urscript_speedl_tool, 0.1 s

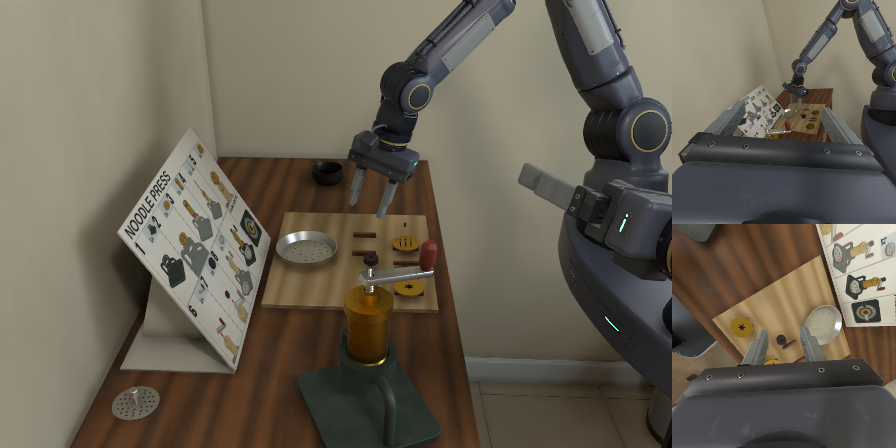R 56 541 1021, -26 97 -1, -87 -23 44, 46. L 233 273 553, -39 7 92, 88 31 35, 110. Base. Camera 731, 0 50 87, 100 0 0

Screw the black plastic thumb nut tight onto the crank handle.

speedl(in_tool([-0.194, -0.002, 0.187, 0.59, -0.25, -0.49]), a=5) # right
rq_move(149) # right
speedl(in_tool([0.000, 0.000, 0.000, 0.00, 0.00, 0.00]), a=5) # left
rq_move(0) # left
set_base([0.000, 0.000, 0.00])
